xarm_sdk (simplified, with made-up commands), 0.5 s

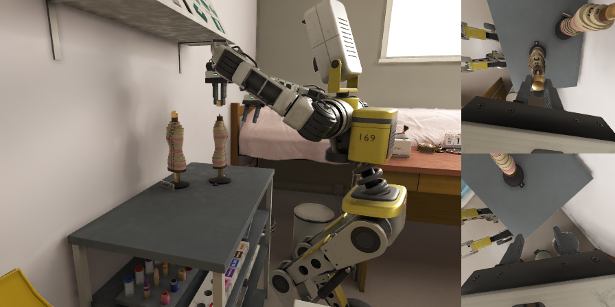R 521 -167 239, 6 33 -94, 98 -17 0, 60. L 490 108 337, 0 0 -100, 100 0 0, 26. Base. Camera -233 1014 391, 58 -78 -23, -81 -59 0
right.set_servo_cartesian([520.8, -166.9, 238.8, -180.0, -19.8, 80.0])
right.set_gripper_position(461)
left.set_servo_cartesian([490.0, 108.0, 337.5, 179.7, 0.0, 90.0])
left.set_gripper_position(200)
base.move(0.0, 0.0, 0.0)

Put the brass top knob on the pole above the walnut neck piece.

right.set_servo_cartesian([520.9, -167.4, 238.6, -179.9, -19.8, 80.0])
left.set_servo_cartesian([489.9, 107.9, 315.9, 180.4, -0.1, 89.9])
left.set_gripper_position(162)
